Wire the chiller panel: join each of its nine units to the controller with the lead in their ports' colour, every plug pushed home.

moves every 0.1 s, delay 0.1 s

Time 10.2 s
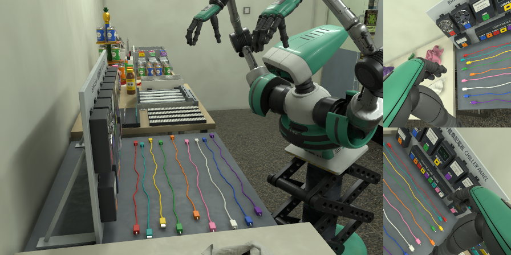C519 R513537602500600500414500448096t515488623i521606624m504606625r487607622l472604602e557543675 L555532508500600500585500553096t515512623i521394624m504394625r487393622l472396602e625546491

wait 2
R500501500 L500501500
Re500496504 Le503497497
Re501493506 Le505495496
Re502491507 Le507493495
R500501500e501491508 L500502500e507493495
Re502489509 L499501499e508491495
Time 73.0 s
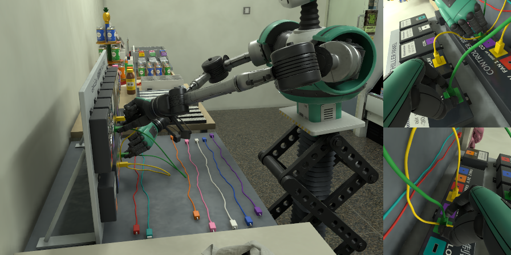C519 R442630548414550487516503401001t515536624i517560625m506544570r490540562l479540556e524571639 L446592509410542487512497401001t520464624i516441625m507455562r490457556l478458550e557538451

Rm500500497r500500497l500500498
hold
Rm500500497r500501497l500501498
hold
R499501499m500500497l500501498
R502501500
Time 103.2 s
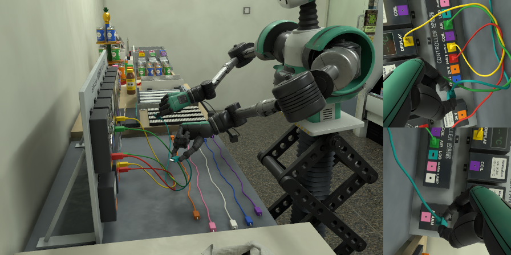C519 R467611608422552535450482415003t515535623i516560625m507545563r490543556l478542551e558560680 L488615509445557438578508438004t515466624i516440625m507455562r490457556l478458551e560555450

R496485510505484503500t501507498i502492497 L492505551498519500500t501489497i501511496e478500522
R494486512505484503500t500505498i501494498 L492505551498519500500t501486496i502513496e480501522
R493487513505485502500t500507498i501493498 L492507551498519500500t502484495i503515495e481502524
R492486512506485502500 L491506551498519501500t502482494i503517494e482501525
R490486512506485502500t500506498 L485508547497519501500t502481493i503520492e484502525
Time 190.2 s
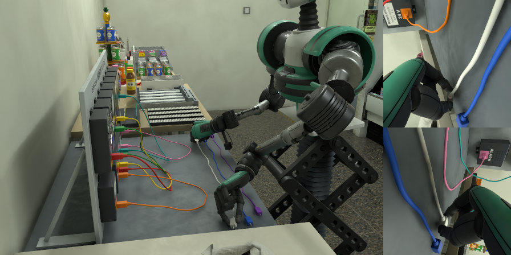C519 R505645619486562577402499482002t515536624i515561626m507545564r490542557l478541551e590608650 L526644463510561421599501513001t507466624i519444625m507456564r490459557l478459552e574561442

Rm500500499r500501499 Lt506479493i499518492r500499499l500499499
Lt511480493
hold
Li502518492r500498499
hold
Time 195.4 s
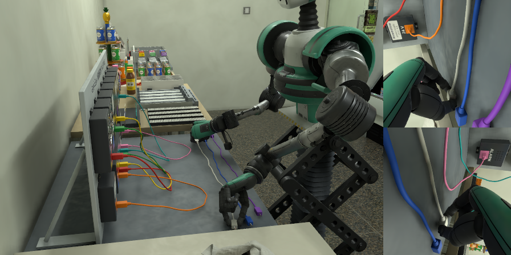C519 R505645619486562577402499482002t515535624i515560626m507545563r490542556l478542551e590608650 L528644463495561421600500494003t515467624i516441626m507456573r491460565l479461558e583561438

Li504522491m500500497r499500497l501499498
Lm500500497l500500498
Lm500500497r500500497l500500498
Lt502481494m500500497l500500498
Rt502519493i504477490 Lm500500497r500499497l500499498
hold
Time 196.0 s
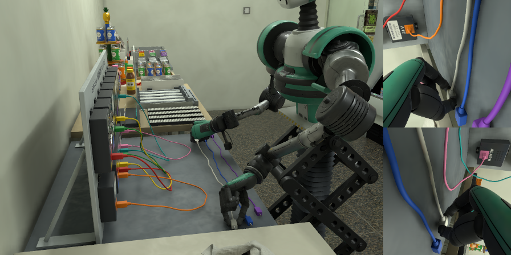C519 R505645619486562577402499482002t515535624i515560626m507545563r490542556l478542551e590608650 L528644463495561421600500494003t515466624i516441626m507456567r490460559l479460553e583561438

Lt502481493m500500497r500499498l500499498
R499494499 L499493501
R496482498500499499500 L497479503500501500500
R490470496501495500500t502517495i503481493 L490469512500505501500t502484494i503519492m500499499r499499499l500499499
R485466493501490499500t501511497i502487496r500501499l500500499 L483470525499510502500t501490497i502513496
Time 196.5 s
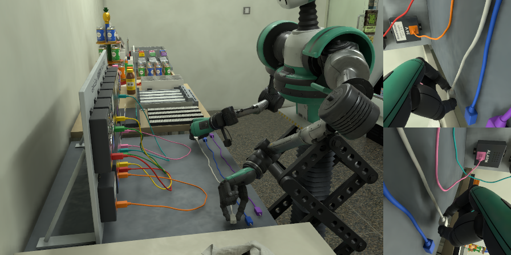C519 R504640618485562577402500481003t514535624i516560626m507545563r490542556l478542551e590608650 L527639464494561421600500492003t515466624i516441626m507456563r490459557l478459551e585560437

R481468491501487499500t501510497i502489496 L477476536499513503500t501491498i502511497
R480473489501485498500 L475482541499515504500r500499499
R479476488501483498500t502513496i502487495 L475484543498516504500t502490497
R480477488501483499500t502512496i502488496 L475485543498516504500t502489497e473501513
R480477489502483499500t502514496i502486496 L475485542499516504500e473499514
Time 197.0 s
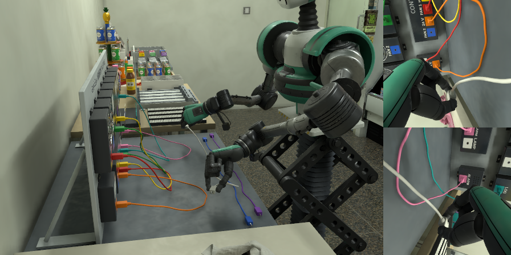C519 R493625612467561572410504456004t514534625i516560626m507545563r490543555l478542550e582606654 L513627484470558424594506467004t515468625i516442626m507455563r490457556l478458551e577559440

R480477489501483499500t502516495i502484495 L475485542499516503500e475499514
R480477489501483499500t502518494i502482493 L475486542499516503500t502488497e477499514
R481477489501483499500t502519493i503480492 L474485542499516504500t501489497e477497516
R482479490501484499500t503521492i504478491 L475486542499516504500t502488496i502513495e478497516
R483481491501484500500 L476486543498516504500t502486495i502515494e479497516
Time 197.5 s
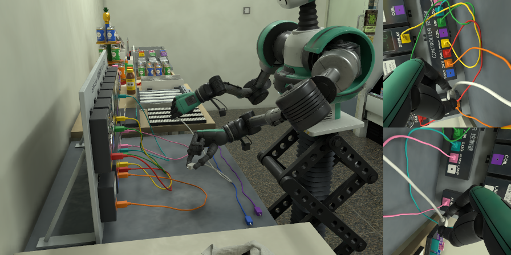C519 R481613606448560561428507431003t514534624i516559626m507545563r490543555l478542550e572600659 L498619507446553435580510441004t515467625i516441626m507455563r490457556l478458550e563558448

R484482492501483501500 L478487544498516503500t502483495i502516494e479496517
R486483493501483502500 L480488546499516503500t503481494i503518494e479495519
R488485494500483502500 L483492547498516503500t503479493i504519493e480497520
R489485495500483503500 L486494549498516502500i504521491e481498522
R490487496500484504500 L487497549498516501500i502522491e481498524
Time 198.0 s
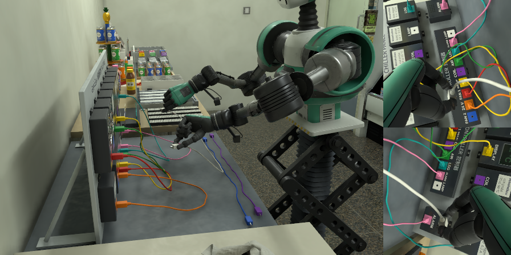C519 R473604601431558543452507413003t514534624i516559626m507545563r490543555l478542550e566592665 L487613532427547451560511420003t515466624i519442627m507455563r490457556l478458550e552557458

R491489496500484505500 L485502548497516500500e481499525
R491490496500484504500 L480509545497516499500e483500526
R491489497500484504500 L475516540497516498500t506480492e485501526
R489489497500484505500 L470520535497514497500e487502527
R485492495500483505500 L466522531498512496500t508480492i499521490e488504529
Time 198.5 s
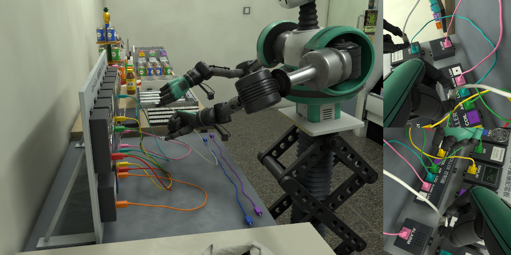C519 R467598598417552521479505402003t514534624i516559626m507545563r490543555l478542550e565581674 L475618557416546471535505406002t513466624i521442627m507455563r490457556l478458550e542556472

R477494494499484505500 L461520529499510496500
R468497494498484505500 L458519526499509497500t508480493i502521491
R462499493498486505500 L457517524499507498500t503480493i504519492
R459501493498489504500 L457514521500505499500
R464503492498491503500 L462510518500504499500i496522490
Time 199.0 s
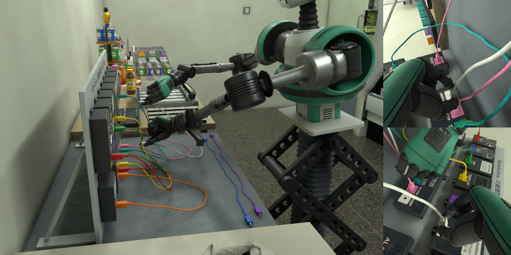C519 R451595594410544496506503400003t514534624i516559626m507545563r490543555l478542550e557572675 L454628572415550483520500402003t518467624i523442626m507455563r490457556l478458550e536560490

R472502493498493503500 L471508514500503499500
R483501495498495502500 L481505508i501520492
R493500497499497501500t502515496i502485495 L492503503
Rt502510498i501490497 Lt500481494i502516494
Rt502511497 Lt499488497i500511496r500499500
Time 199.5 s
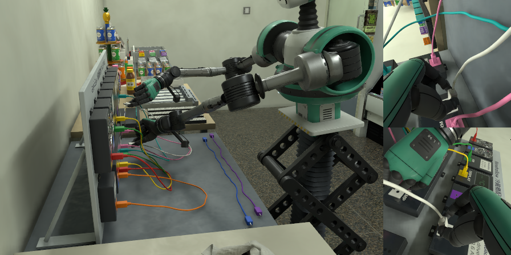C519 R440596591410541486516500401003t514534625i516560626m507545563r490543555l478542550e548576668 L443631578415551486516499401004t520467624i517442626m507455563r490457556l478458550e536565504

Lt499490497i501510497
L500500499
hold
R501500500 Lt499490497
L501500499
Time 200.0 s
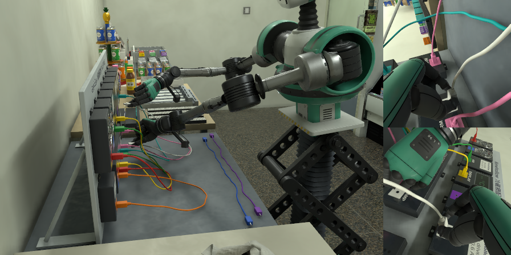C519 R440596591410541486516500401004t515534625i515560626m507545563r490543555l478542550e548576668 L443631577415551486517500401004t518467624i516441626m507455563r490457556l478458550e536565504

hold
R500500500
L500499500
L499499500500501500500
R498499499500501500500 L497498499500504500500
R495498497500502499500 L495497498500507500500t499491498
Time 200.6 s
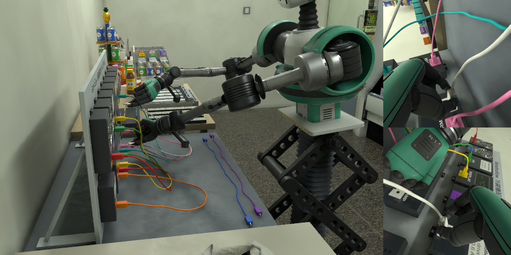C519 R440597591410541486516500401004t515534625i515560626m507545563r490543555l478542550e548576668 L443631577415551486516500401004t518467624i516441626m507455563r490457556l478458550e536565504

R494497496500503499500 L493496498499509500500
R494497497500503499500t502510497i502490497r500500501l501500501 L494496499499508500500i501510497
R496498498 L496496499500505500500l500500501
Rm500500501
Rt501510497 Lt500491497
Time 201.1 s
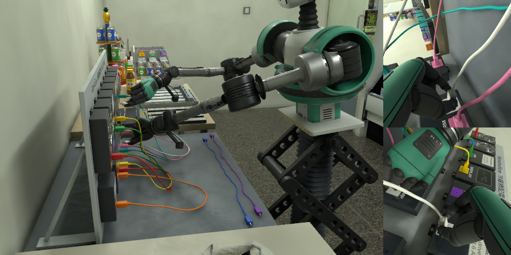C519 R438596590410542490512500401004t515534625i516560626m507545563r490543556l478542551e546576666 L440629577414551496504499400004t516467625i516441626m507455563r490457556l478458551e536565503

R501499500 L501500500
hold
hold
hold
hold
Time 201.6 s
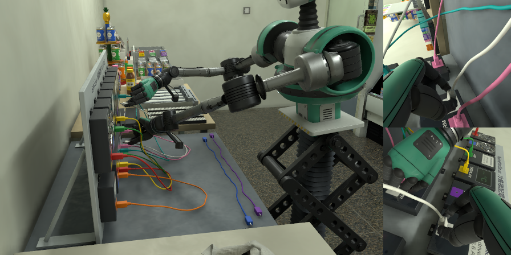C519 R438596590410542489512500401004t515534625i516560626m507545563r490543556l478542551e546576666 L440629577414551497503499400005t516467624i516441626m507455563r490457556l478458551e536565503

hold
R498498500500500499500 L498500501500497499500
R495497499500500498500 L496500501500495499500
R495497499 L496500501500496499500
R496498499 L496500499
R497497499 L497498499e500501501
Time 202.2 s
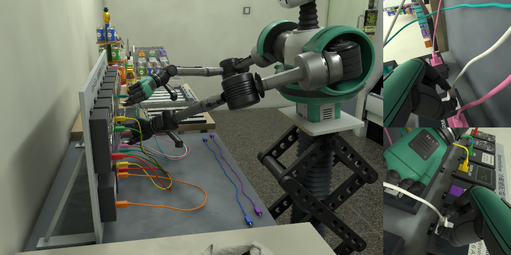C519 R436595590411544490512500401004t515534625i516560626m507545563r490543556l478542551e544576665 L439630577415552492508499400005t516467624i516441626m507455563r490457556l478458551e535564505

R497496500 L497497499e500502499
R496495500t501512496i501489496 L497497498e500501500
R496495500t501513496i501487496 L496497498t499489497i502511496l501500500
R496496500t501515495i502485495 Lt499488496i502513495
Rt500516494i502484494m500500499 Lt499486496i502515495
